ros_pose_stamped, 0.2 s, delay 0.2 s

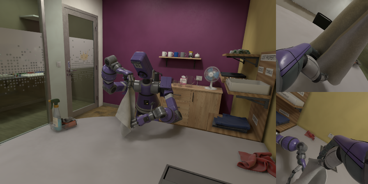R 586 -52 398, 5 26 -97, 30 92 26, 0, tips 14 42 123, 22 53 126, 4 54 125, -13 48 122. L 576 -31 129, -39 -80 -46, -91 39 9, 30, tips 15 -24 125, 21 -69 125, 4 -69 125, -12 -70 121. Base. Camera 1699 204 617, -96 -17 -22, -19 98 4
right_pose: {position: {x: 0.5862, y: -0.0519, z: 0.3977}, orientation: {x: 0.152, y: 0.980, z: 0.132, w: 0.004}}
right_gripper: {position: 0.0000}
right_thumb: {thumb_x: 0.0138, thumb_y: 0.0419, thumb_z: 0.1235}
right_index: {index_x: 0.0224, index_y: 0.0529, index_z: 0.1255}
right_middle: {middle_x: 0.0037, middle_y: 0.0536, middle_z: 0.1247}
right_ring: {ring_x: -0.0127, ring_y: 0.0485, ring_z: 0.1220}
left_pose: {position: {x: 0.5761, y: -0.0309, z: 0.1291}, orientation: {x: 0.489, y: -0.701, z: 0.253, w: 0.454}}
left_gripper: {position: 0.0301}
left_thumb: {thumb_x: 0.0150, thumb_y: -0.0242, thumb_z: 0.1247}
left_index: {index_x: 0.0211, index_y: -0.0693, index_z: 0.1253}
left_middle: {middle_x: 0.0041, middle_y: -0.0692, middle_z: 0.1252}
left_ring: {ring_x: -0.0124, ring_y: -0.0699, ring_z: 0.1211}
base: {forward: 0.0000, left: 0.0000, turn_left: 0.000}

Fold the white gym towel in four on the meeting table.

right_pose: {position: {x: 0.5862, y: -0.0523, z: 0.3976}, orientation: {x: 0.152, y: 0.980, z: 0.132, w: 0.004}}
right_thumb: {thumb_x: 0.0174, thumb_y: 0.0580, thumb_z: 0.1170}
right_index: {index_x: 0.0201, index_y: 0.0425, index_z: 0.1209}
right_middle: {middle_x: 0.0042, middle_y: 0.0490, middle_z: 0.1224}
right_ring: {ring_x: -0.0127, ring_y: 0.0488, ring_z: 0.1220}
left_pose: {position: {x: 0.5757, y: -0.0319, z: 0.1288}, orientation: {x: 0.489, y: -0.701, z: 0.253, w: 0.454}}
left_gripper: {position: 0.0260}
left_thumb: {thumb_x: 0.0150, thumb_y: -0.0277, thumb_z: 0.1242}
left_index: {index_x: 0.0211, index_y: -0.0673, index_z: 0.1253}
left_middle: {middle_x: 0.0041, middle_y: -0.0681, middle_z: 0.1252}
left_ring: {ring_x: -0.0124, ring_y: -0.0659, ring_z: 0.1211}
base: {forward: 0.0000, left: 0.0002, turn_left: 0.000}
